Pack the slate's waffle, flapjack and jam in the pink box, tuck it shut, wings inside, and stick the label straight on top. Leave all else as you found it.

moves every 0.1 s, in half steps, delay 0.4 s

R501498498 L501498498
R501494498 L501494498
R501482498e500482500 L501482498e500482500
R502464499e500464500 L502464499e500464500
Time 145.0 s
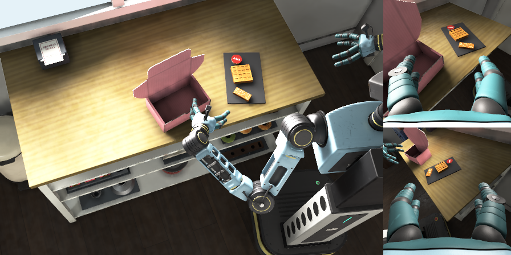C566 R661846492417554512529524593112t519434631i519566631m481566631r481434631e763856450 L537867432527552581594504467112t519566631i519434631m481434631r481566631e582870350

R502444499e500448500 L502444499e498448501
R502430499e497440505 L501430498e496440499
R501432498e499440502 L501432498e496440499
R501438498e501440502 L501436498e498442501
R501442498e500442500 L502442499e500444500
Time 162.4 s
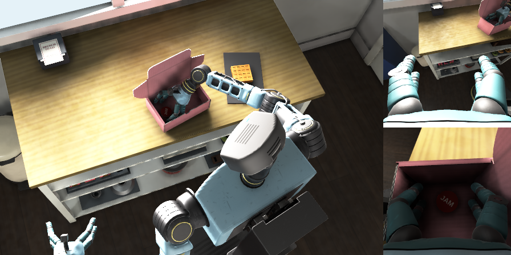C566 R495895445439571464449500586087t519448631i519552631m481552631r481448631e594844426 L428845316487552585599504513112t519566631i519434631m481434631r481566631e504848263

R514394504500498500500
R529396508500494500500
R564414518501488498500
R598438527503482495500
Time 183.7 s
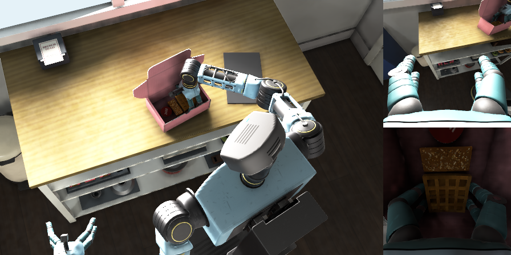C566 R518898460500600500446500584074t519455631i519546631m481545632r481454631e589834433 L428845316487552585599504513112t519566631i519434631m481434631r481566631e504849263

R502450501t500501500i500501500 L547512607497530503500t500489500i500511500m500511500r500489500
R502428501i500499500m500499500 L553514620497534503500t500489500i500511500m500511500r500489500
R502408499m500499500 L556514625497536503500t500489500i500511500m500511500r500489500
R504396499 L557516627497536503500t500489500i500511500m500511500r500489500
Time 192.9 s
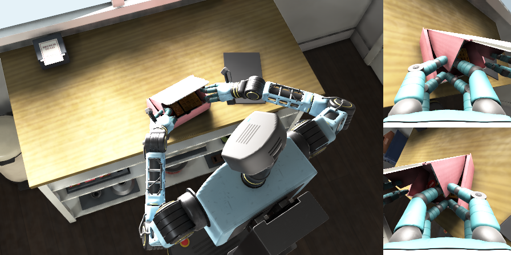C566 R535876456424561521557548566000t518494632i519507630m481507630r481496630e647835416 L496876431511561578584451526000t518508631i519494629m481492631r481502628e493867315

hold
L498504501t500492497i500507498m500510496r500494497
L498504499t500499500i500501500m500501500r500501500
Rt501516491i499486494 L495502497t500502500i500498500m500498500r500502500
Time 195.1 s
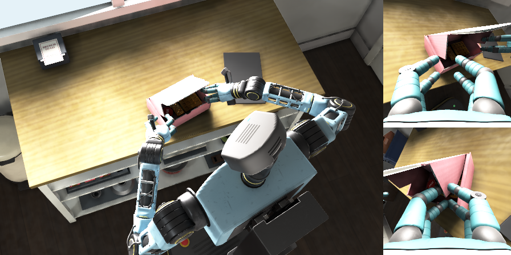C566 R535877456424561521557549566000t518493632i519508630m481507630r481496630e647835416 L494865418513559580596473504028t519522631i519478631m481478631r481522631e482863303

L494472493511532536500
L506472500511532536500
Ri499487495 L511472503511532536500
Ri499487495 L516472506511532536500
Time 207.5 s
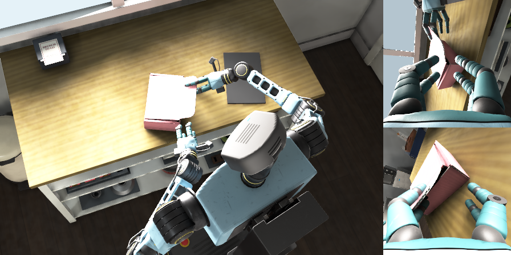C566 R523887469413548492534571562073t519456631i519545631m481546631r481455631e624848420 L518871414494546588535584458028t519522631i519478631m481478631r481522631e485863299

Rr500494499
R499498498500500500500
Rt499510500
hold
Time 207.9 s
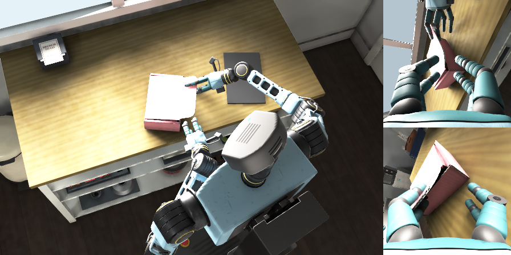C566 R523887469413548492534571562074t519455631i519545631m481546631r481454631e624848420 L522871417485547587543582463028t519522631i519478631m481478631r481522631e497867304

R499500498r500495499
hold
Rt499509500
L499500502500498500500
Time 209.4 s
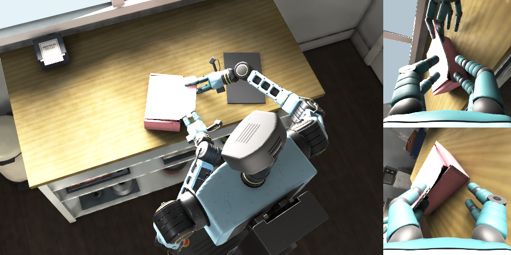C566 R523887469412548493533571562073t519456631i519545631m481546631r481454631e625848420 L521874430474547584550581470028t519522631i519478631m481478631r481522631e506868315

Rt500506500 L499500504
hold
hold
Rt499506500
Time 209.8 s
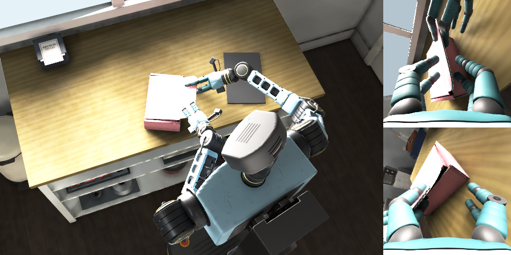C566 R523887469412548493533571562074t518455631i519545631m481546631r481454631e625848420 L520876439467547582553581475028t519522631i519478631m481478631r481522631e512866324

hold
Rr500498499
L497498497
hold
Rt499505500
L499500496
Rr500497500
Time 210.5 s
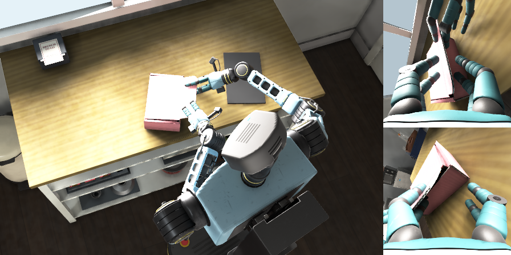C566 R523887469412548492533571562074t519455631i519545631m481546631r481453631e625848420 L520876440466547582554581475028t519522631i519478631m481478631r481522631e512866325

hold
Lt500499500i500501500m500502500r500498500
Rt500505500r500498500 Lt500495500i500505500m500506500r500494500
hold
Lt500495500i500505500m500506500r500494500
Lt500495500i500505500m500506500r500494500
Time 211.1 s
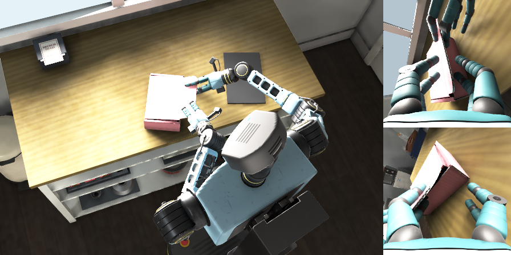C566 R523887469412548493533571562074t518455631i519545631m481546631r481454631e625848420 L520876440466547582554581475028t519522631i519478631m481478631r481522631e512866324

Rr500499500 Lt500495500i500505500m500506500r500494500
Lt500495500i500505500m500506500r500494500
Rt499504501 Lt500495500i500505500m500506500r500494500
Lt500495500i500505500m500506500r500494500
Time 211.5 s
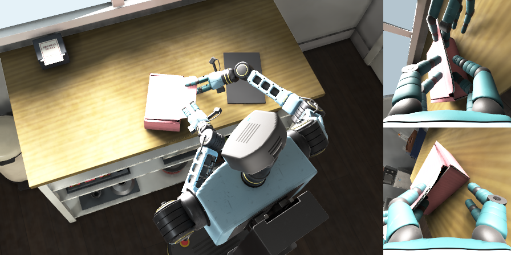C566 R523887469412548492533571562074t519455631i519545631m481546631r481454631e625848420 L520876440466547582554581475017t519517631i519483631m481484631r481516631e512866324

Lt500495500i500505500m500506500r500494500
Lt500495500i500505500m500501499r500499499
Rt499504500 Lt500497499i500505498m500507497r500493497
Lt500492495i500515492m500517491r500484491
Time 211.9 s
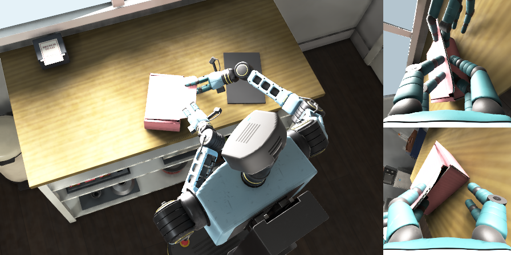C566 R523887469412548492533571562074t519455631i519545631m481546631r481454631e625848420 L520876440466547582554581475005t519510631i519489631m481490632r481509631e512866324

Lt500486492i500523487m500526486r500475486
Rr500498499 Lt500485491i500524485m500527484r500474484
Lt500486492i500523486
Lm500525485
R503498497
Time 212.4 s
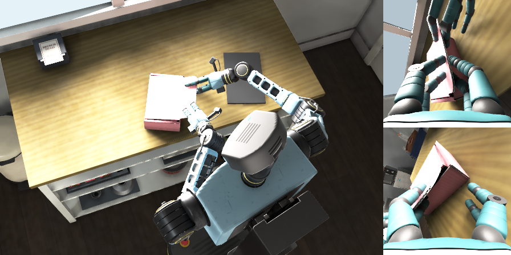C566 R523887469412548493533571562074t518455631i519545631m481546631r481454631e625848420 L520876440466547582554581475000t519507631i519491631m481492632r481507631e512866324

R510494497
R522488496t500504500
R536480495
R549474496
R559470495r500497500
R562468504506496498500t500502500r500499501 Li500521488
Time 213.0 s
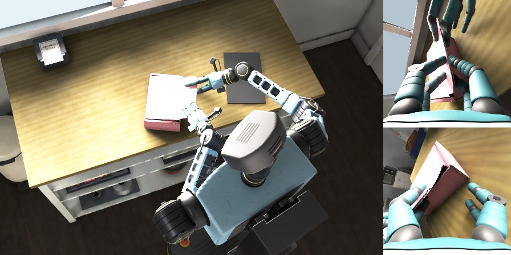C566 R524887469412548493533571562074t518455631i519545631m481546631r481455631e625848419 L520876440466547582554581476000t519506630i519493630m481493631r481507631e512866324

R562466519514490498500t500501500r500501501 L498498499
R558466535524482497500t500500499r500502500
R552466543532478497500t500498500
R547472532538476495500t500497500r500501500 L499500496499502498500
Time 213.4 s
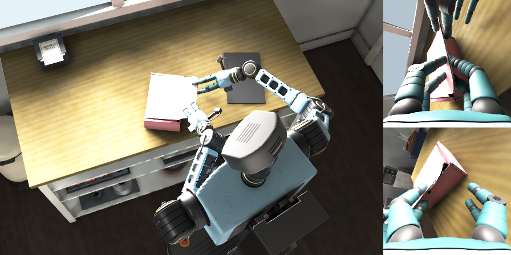C566 R531883468413548493534571562072t519457631i519545631m481546631r481453631e631846419 L520877439466547582553581475000t519507630i519493630m481493631r481507631e512866324

R542476508541474496500 L498500492499506498500
R540482482543474496500 L497500484499516498500e468504483
R539486461543474496500 L494500475500526500500e447506470
R538488451542474494500 L492500467500536500500
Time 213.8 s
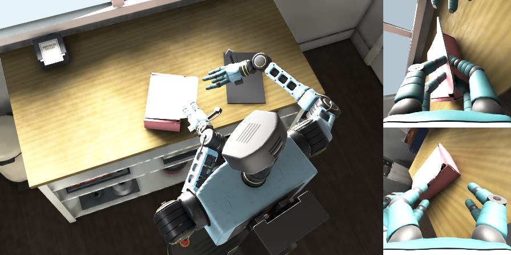C566 R541878474414551492529561573073t519456631i519545631m481546631r481454631e636842419 L520876440466547582553581475000t519507630i519493630m481493631r481507631e512866324

R536488447542474494500 L489500464500542500500
R538490447540472494500 L487500464499546498500
R538490445541472496500 L486500467501548498500
R536490447538472495500 L485500469501550498500
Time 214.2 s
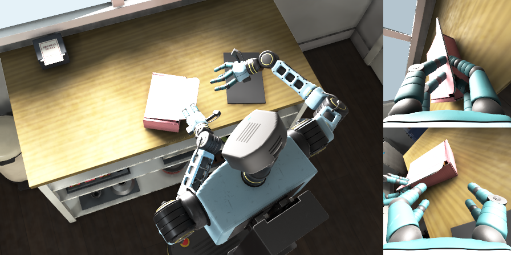C566 R547875472417555492519542589074t519455631i519545631m481546631r481454631e642839418 L520876437474547584551581471000t519507630i519493630m481493631r481507631e508867322

R535490448538474495500e550448479 L483498472501550498500
R529492456532478497500 L479498473499550498500
R521494465524482497500 L478500475499548498500
R512496476516488497500 L475500478500550500500
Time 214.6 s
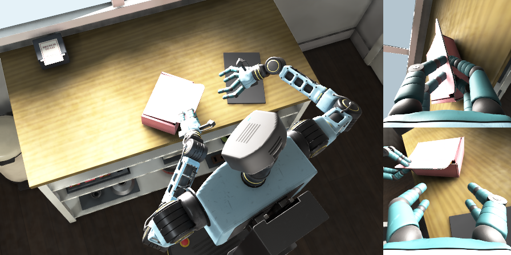C566 R553874464420559494507520598074t519455631i519545631m481546631r481454631e651833414 L518877432494547588542581459000t519507630i519493630m481493631r481507631e495866315

L474500483499550498500
R502498493 L473500485499548498500
L474500489499546498500
L474498491499538498500
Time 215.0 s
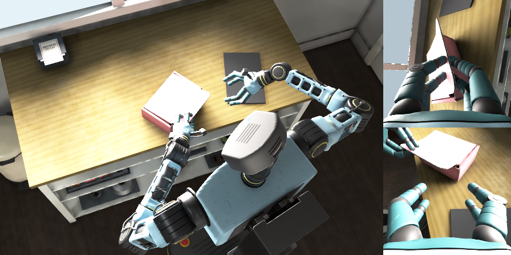C566 R558873457422562495496503600074t519455631i519545631m481546631r481454631e658826411 L516876428517547586530581450000t519507630i519493630m481493631r481507631e477861312

L478498496499530498500
L484498496
Le474466516
hold
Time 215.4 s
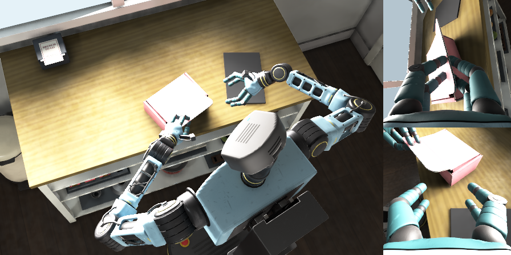C566 R558873456422563495494500600074t519455631i519545631m481546631r481454631e659824410 L513877426538547579516581444000t519507630i519493630m481493631r481507631e460849313

hold
hold
hold
hold
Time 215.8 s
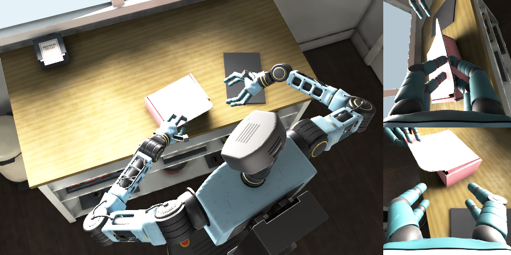C566 R558873456422563495494500600074t519455631i519545631m481546631r481454631e659824410 L511876425546547575511581442000t519507630i519493630m481493631r481507631e452841316

hold
hold
R500498500
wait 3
R501498498500502500500
R498500501498504501500
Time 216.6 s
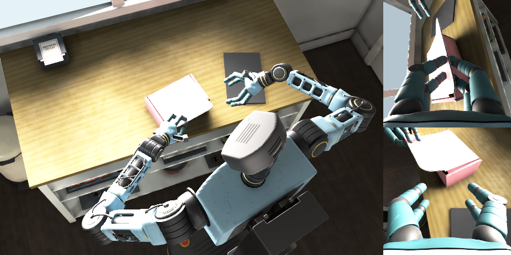C566 R558873456422563495494500600074t519455631i519545631m481546631r481454631e659825410 L511876425546547575511581442000t519507630i519493630m481493631r481507631e451839316

R496502501494510502500
R490504507488518502500
R484506511484528503500
R482506516480536502500
R480508516478540502500
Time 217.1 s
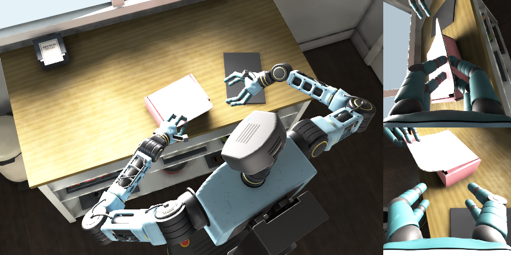C566 R558873457422562495495501600074t519455631i519545631m481546631r481454631e659824410 L511876425546547575511581442000t519507630i519493630m481493631r481507631e451839316

R479508519478542502500
R479508519476542503500
R477508520476542503500
R477508520476544503500
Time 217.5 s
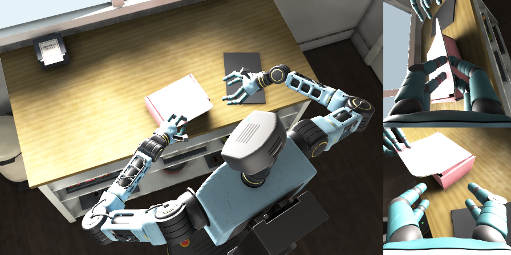C566 R556874459421561501510510599074t519455631i519545631m481546631r481454631e658825411 L511876425546547575511581442000t519507630i519493630m481493631r481507631e451839316

R477508520475544501500
R477508520475544501500
R477508520476542503500
R477510520478542502500
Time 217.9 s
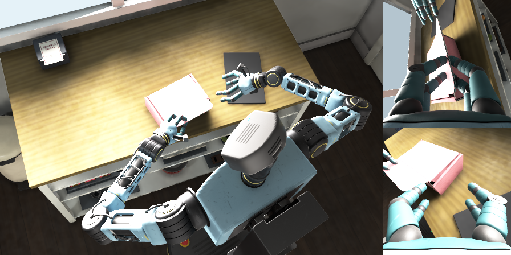C566 R553876463422561511532523592074t519455631i519545631m481546631r481454631e657826412 L511876425546547575511581442000t519507630i519493630m481493631r481507631e451840316

R476514518478542502500
R477520513480538502500
R481526506485528500500
R483530499
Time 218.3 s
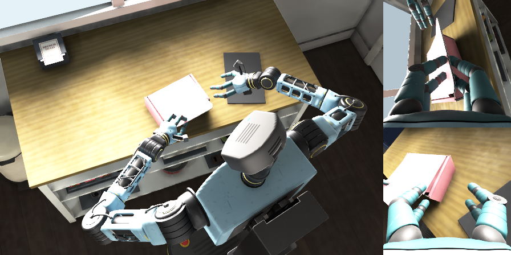C566 R549877466425563521551535578074t519455631i519545631m481546631r481454631e654829414 L511876425546547575511581442000t519507630i519493630m481493631r481507631e451840316

R490526495 Li500520489r500474484
R494520495 L500500500499502498500
R497510497 L500494500497502497500
L498486501492502494500
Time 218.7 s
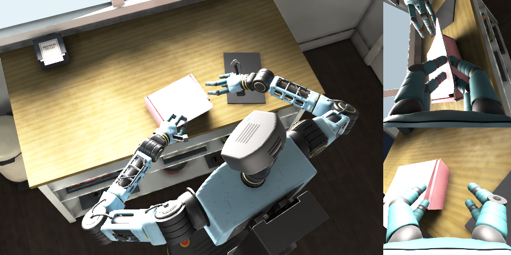C566 R546881469429565528565543563074t519455631i519545631m481546631r481454631e650836413 L511876425546547575511581442000t519507630i519493630m481493631r481507631e451840316

L497474505484502490500
L496462507479500485500
L493452512471500481500
R499500498500500500500 L490446516468500478500
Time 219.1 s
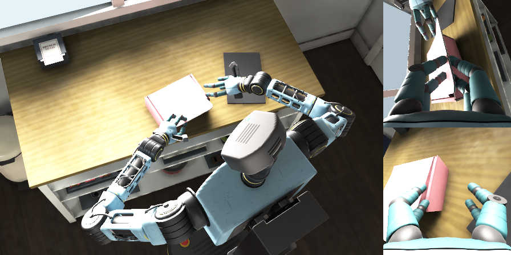C566 R545884468430565529566543562074t519455631i519545631m481546631r481454631e648839412 L510876425547547575511580442000t519507630i519493630m481493631r481507631e451839316

L489444518466502479500
L487444520468502478500
L486444523468502478500
L485446525468500476500
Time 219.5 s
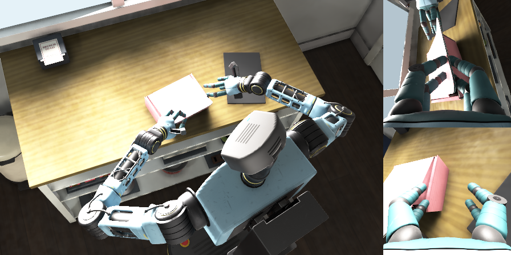C566 R544884468430565529566543562074t519455631i519545631m481546631r481454631e648839412 L509870427550552569517572433000t519507630i519493630m481493631r481507631e449835320

L485450525468500478500
L485454525471500479500
Rr500501500 L487464520476502484500
L490472516481502487500
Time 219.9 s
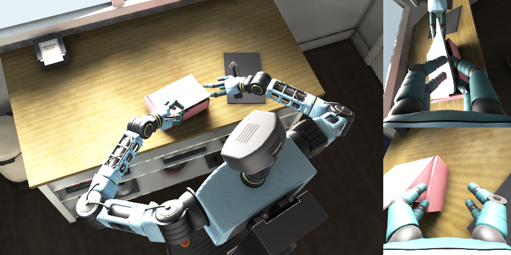C566 R544884468430565529566544562074t519455631i519545631m481546631r481454631e648839412 L507862430557557559524557421000t519507630i519493630m481493631r481507631e447831326

hold
L499492502494500495500
hold
hold
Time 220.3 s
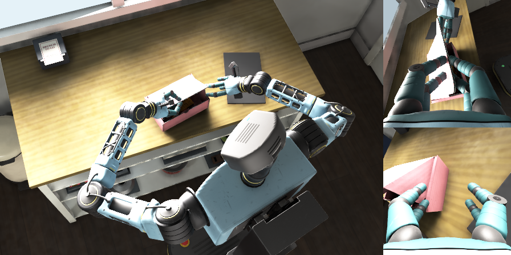C566 R544884468430565529566544562074t519455631i519545631m481546631r481454631e648839412 L505855434563560550529541414000t519507630i519493630m481493631r481507631e448828333

hold
R504494493
R508488485r500501500
R516474470e528470496
R522460456
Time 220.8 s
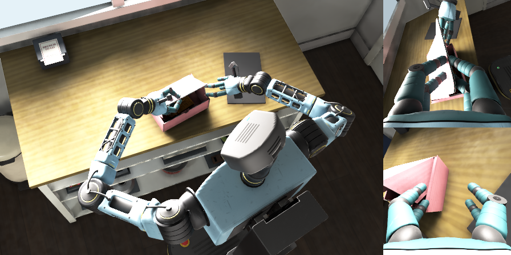C566 R544884468430565529566544562074t519455631i519545631m481546631r481454631e648839412 L504854435564560548530537412000t519507630i519493630m481493631r481507631e449827335

R521450437500496500500
R513448425502490499500r500499500
R489456414504478499500
R467466410506470498500
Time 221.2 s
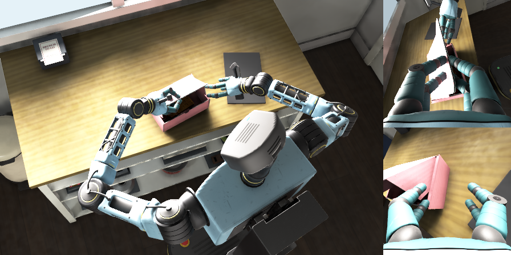C566 R546882466430565529566543562074t519455631i519545631m481546631r481455631e649838411 L504854435564560548530538412000t519507630i519493630m481493631r481507631e449827335

R448476409508464498500
R443482415508462498500
R450486431506468500500
R464490448504476501500
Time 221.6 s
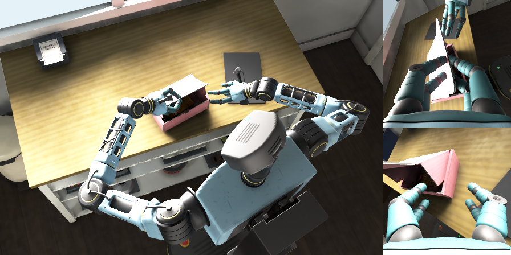C566 R547874454428565526562542566074t519455631i519545631m481546631r481455631e656830410 L505854435564560548530538412000t519507630i519493630m481493631r481507631e449827335

R478494469
hold
hold
R499498496500498500500
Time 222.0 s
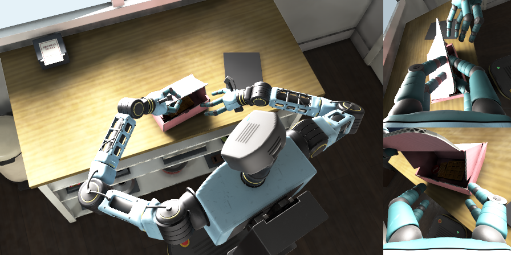C566 R539872442425565515549539578074t519455631i519545631m481546631r481454631e653833411 L505854435564560548530538412000t519507630i519493630m481493631r481507631e449827335

hold
hold
hold
R501498498504498501500t500505500i500496500m500495500r500505500 L498496501499500498500
R499498498508492500500 L497494503497500497500
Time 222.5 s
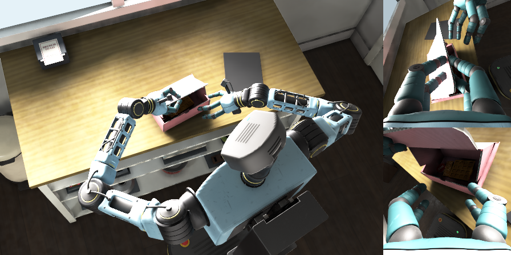C566 R537871439425565512546538580074t519455631i519545631m481546631r481454631e652834412 L505854435564560548530538412000t519507630i519493630m481493631r481507631e449827335

R499498498517484501500t500505500i500496500r500505500 L494490508492500494500
R498498499524476503500t500505500i500496500m500495500r500505500 L493486511489500491500
R497496497531472505500t500505500i500496500m500495500r500505500 L491482513486500489500
R497496497533468505500t500505500i500495500m500495500r500505500 L490482516484500490500
R497496497535466504500t500505500i500495500m500495500r500505500 L489480518484502488500
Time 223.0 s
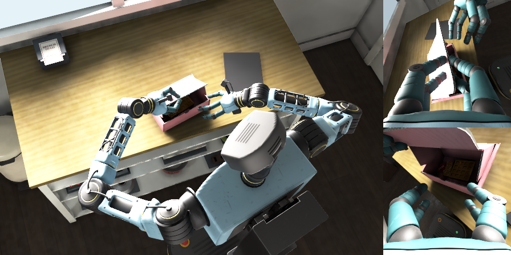C566 R537871439424564512544537582069t519458631i519543631m481543631r481457631e652834412 L504854435564560548530537412000t519507630i519493630m481493631r481507631e449827335

R497496497537466504500t500505500i500495500m500495500r500505500 L487480519484502488500
R497496497537466506500t500505500i500495500m500495500r500505500 L487482519484500488500
R496496495537466506500t500505500i500495500m500495500r500505500 L489484518484500490500
R496494495535464506500t500505500i500495500m500495500r500505500 L491486513487500491500
